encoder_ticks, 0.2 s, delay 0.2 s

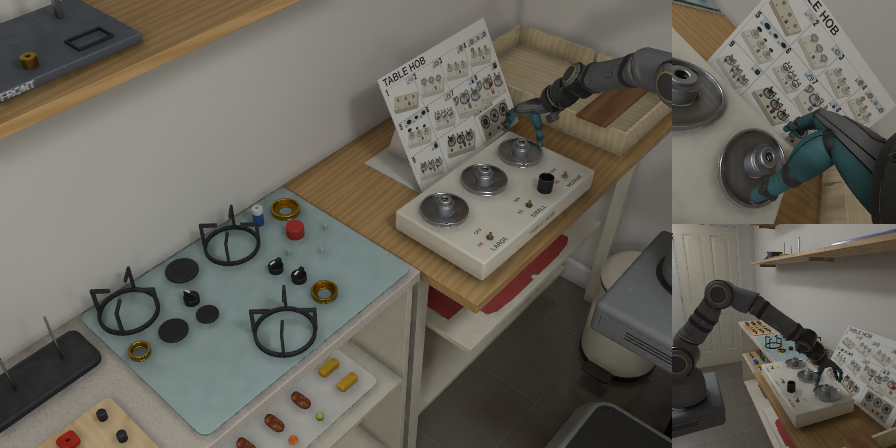R joints 15 29 -9 97 44 25 -56, 562 -153 121, 1 1 -100, 100 -3 1, 81, tips 13 -9 104, 18 88 105, 3 88 105. Torso joints 584. Base. Camera -144 1213 1159, 53 -53 -66, -73 -69 -3
2220,2373,1940,3152,2553,2334,1410,81,13,-9,104,18,88,105,3,88,105,584,0,0,2048

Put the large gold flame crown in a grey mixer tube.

2213,2367,1930,3147,2542,2346,1425,81,13,-9,104,18,87,105,3,88,105,584,0,0,2048
